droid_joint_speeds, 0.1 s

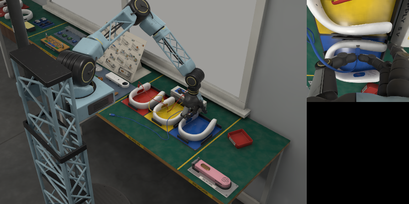R joints -20 79 -48 102 -94 -48 103, 662 -170 63, 0 2 -100, 100 3 0, 3, tips 0 -16 158, 30 94 176, 0 10 160, -30 101 174. Torso joints 697. Base. Camera -637 -1230 1489, 54 57 -62, 73 -68 0

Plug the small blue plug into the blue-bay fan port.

[0.02, 0.00, 0.00, 0.00, 0.00, 0.00, -0.02, 1.00, 0.000, 0.000, 0.000, 0.000, 0.000, 0.000, 0.000, 0.000, 0.000, 0.000, 0.000, 0.000, 0.000, 0.000, 0.000, 0.00]
